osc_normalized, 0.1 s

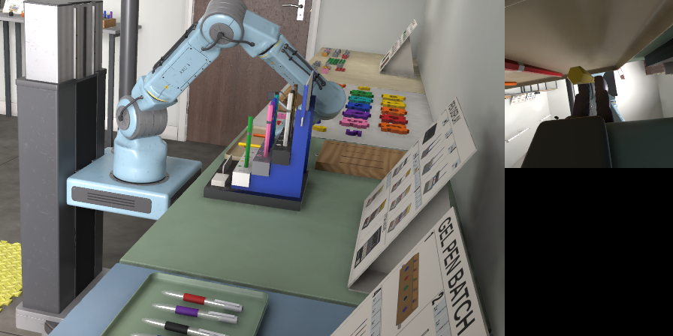R 416 -22 44, -73 0 -69, 1 -100 0, 8. Base. Camera 667 -1573 494, -17 93 -31, 97 21 9

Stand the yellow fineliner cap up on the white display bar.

[0.002, -0.002, 0.038, 0.000, 0.000, 0.000, 0.99, 0.000, 0.000, 0.000]
